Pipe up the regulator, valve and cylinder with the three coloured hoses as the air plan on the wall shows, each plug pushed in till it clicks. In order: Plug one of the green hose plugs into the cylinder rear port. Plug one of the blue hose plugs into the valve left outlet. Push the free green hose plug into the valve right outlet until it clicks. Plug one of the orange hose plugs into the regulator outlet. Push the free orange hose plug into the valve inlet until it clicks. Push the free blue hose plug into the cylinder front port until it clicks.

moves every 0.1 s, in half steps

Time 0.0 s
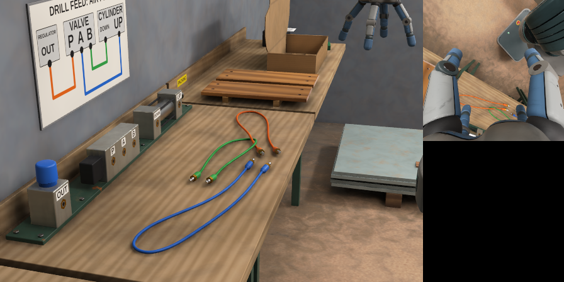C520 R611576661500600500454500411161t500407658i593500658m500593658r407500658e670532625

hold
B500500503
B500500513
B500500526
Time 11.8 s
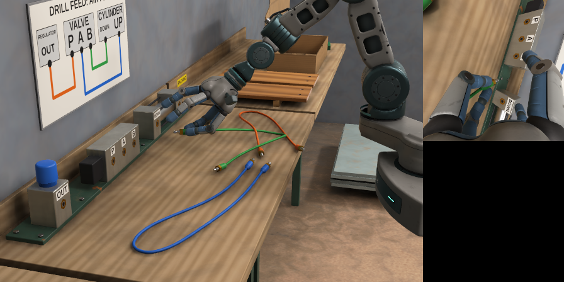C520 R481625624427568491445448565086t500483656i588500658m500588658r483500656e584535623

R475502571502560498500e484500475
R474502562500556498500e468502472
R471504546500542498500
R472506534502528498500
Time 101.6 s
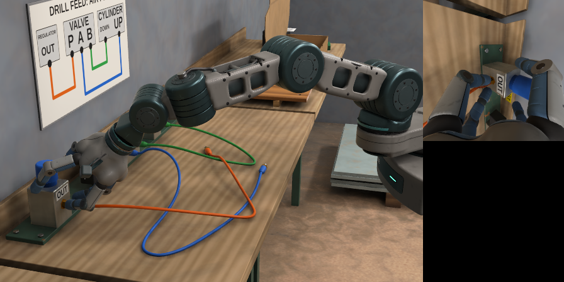C520 R429624521434573519471452583079t500478657i569500658m500576658r480500656e536563531

R553460517502504500500i488500500m500488500r496500502
R578448541502510502500i488500500m500488500e564392508
R590454564502518502500i488500500m500488500
R589470578502526502500i488500500m500488500
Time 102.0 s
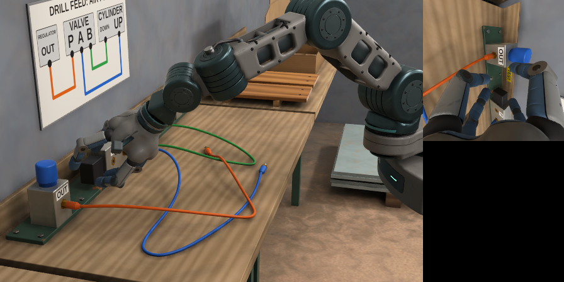C520 R443616529435572524477451584067t500477657i557500658m500564658r478500658e547543533

R582482590502532502500i488500500m500488500
R580486593502532504500i488500500m500488500
R578488595502532504500i488500500m500488500
R576490599504534502500i487500500m500488500
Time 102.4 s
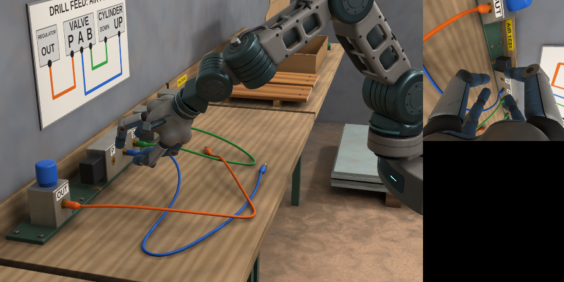C520 R462612551440569540500450587051t500477657i541500658m500547658r478500658e558532537

R574494599504534502500i487500500m500488500
R574496597504532502500i488500500m500487500
R574496599504532502500i494500500m500487500
R573498601504532502500t500498500r497500500
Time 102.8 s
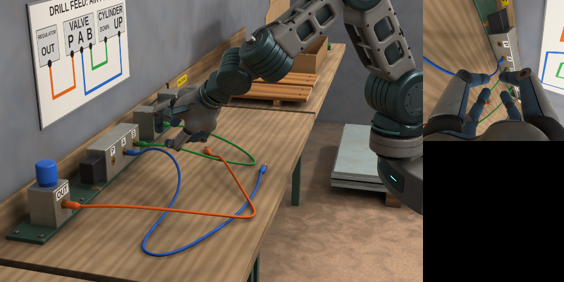C520 R478611572449567555521448583036t500477657i529500658m500532658r478500658e565527542

R572502599504532502500t500496500i498500500m500492500r496500500
R572504599504532500500t500497500
R569506601504532500500
R569508601504532502500
